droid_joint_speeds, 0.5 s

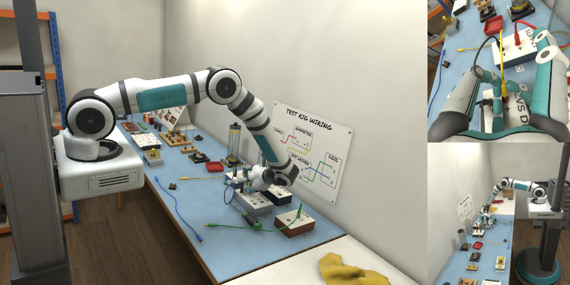R joints 12 70 74 59 72 24, 650 82 72, -4 85 -53, 24 -51 -83, 5, tips 0 -2 131, 89 -29 145, 14 15 130, -7 5 131, -89 -29 145. Torso joints 784. Base. Camera -40 -802 665, 47 80 -36, 87 -49 7

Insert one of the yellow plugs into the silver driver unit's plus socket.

[-0.08, -0.23, 0.20, -0.28, -0.34, -0.06, 1.00, 0.000, 0.001, -0.002, 0.000, 0.000, 0.000, 0.000, 0.000, 0.000, 0.002, -0.002, 0.000, 0.000, 0.000, 0.000, 0.000, 0.000, 0.000, 0.000]
